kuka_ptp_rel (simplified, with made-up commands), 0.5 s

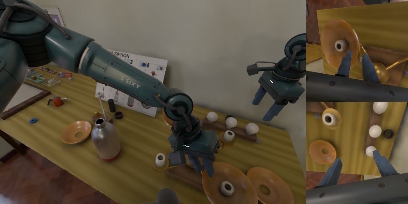R joints 119 55 -120 92 -74 83 -57, 491 -331 215, 1 0 -100, 100 -2 1, 70. L joints 112 6 -117 107 -50 36 44, 297 -115 154, -26 -44 -86, 45 73 -51, 24. Torso joints 349. Base. Camera 115 7 528, 77 7 -63, 9 -100 0

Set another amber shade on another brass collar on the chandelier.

R: PTP_REL {A1 -0.02, A2 -0.06, A3 0.01, A4 -0.05, A5 0.02, A6 0.01, A7 0.00}
L: PTP_REL {A1 8.97, A2 12.11, A3 8.28, A4 2.67, A5 7.80, A6 13.97, A7 -0.72}
L: GRIP(30.1)
